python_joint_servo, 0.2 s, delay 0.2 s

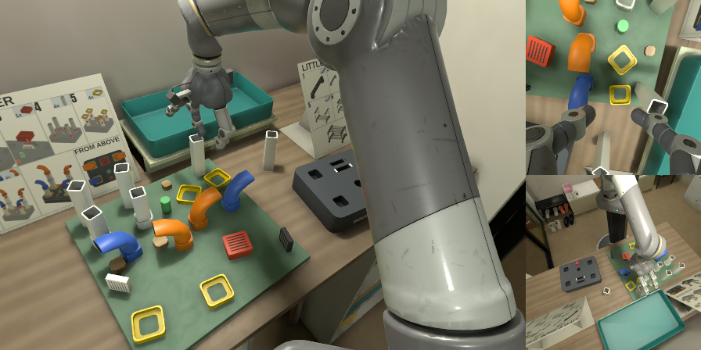R joints -24 44 19 71 -37 79 -32, 608 384 205, 0 0 -100, 60 80 0, 47, tips 0 -36 176, 30 125 157, 0 34 178, -30 125 157. Torso joints 843. Camera -29 191 706, 73 6 -69, 16 -98 8
arm.servo_j([-0.418, 0.772, 0.328, 1.238, -0.641, 1.381, -0.562])
arm.gripper.move(0.047)
arm.move_thumb(0.000, -0.036, 0.176)
arm.move_index(0.030, 0.125, 0.157)
arm.move_middle(0.000, 0.034, 0.178)
arm.move_ring(-0.030, 0.125, 0.157)
torso.move(0.843)

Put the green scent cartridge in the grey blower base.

arm.servo_j([-0.546, 0.751, 0.282, 1.311, -0.576, 1.303, -0.128])
arm.move_index(0.030, 0.124, 0.157)
arm.move_ring(-0.030, 0.124, 0.157)
